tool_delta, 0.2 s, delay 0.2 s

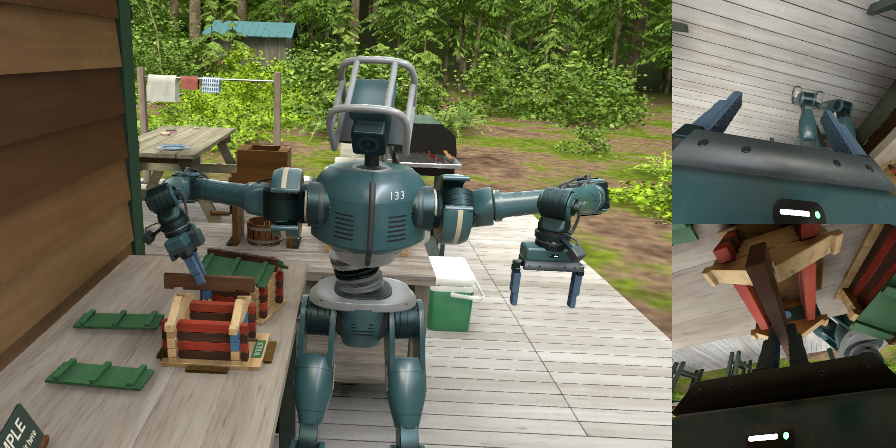R -303 529 1281, 40 92 -1, 3 0 100, 13. L 452 484 1115, 0 100 0, -100 0 2, 110. Base. Camera 722, 1 29 96, 100 -4 0

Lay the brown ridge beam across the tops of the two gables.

R501500505500500500487 L500500500 B500500500
